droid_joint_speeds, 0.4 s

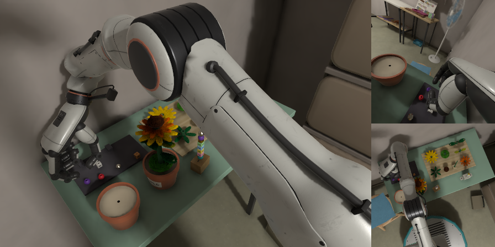R joints 0 60 60 -115 -96 104, 668 117 806, -23 -3 -97, -11 99 -1, 9, tips 24 45 155, 25 89 157, 9 61 105, -14 57 94, -31 55 84. Torso joints 497. Base. Camera 156 181 1368, 57 -48 -67, -65 -76 -2

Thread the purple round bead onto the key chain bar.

[-0.02, 0.06, 0.06, -0.04, 0.14, -0.11, 0.93, 0.000, 0.000, 0.000, 0.000, 0.000, 0.000, 0.000, 0.000, 0.000, 0.000, 0.000, 0.000, 0.000, 0.000, 0.000, 0.000, 0.000, 0.000, 0.000]
